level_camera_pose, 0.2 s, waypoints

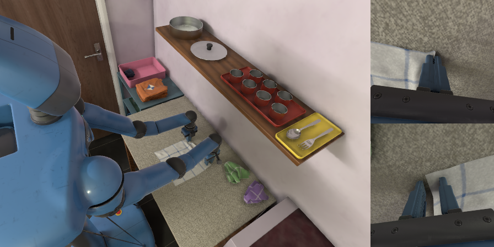R 229 1133 699, 0 100 0, -84 0 -54, 26. L 105 1133 868, 3 100 2, 84 -3 54, 2. Base. Camera 1147, 5 75 66, 100 -7 0
R557783425500600500416500446026 L526783467503600502584497554002 B500500500

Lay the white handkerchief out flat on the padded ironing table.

R556784424500600500416499446014 L526784467503600502584496554002 B500499500
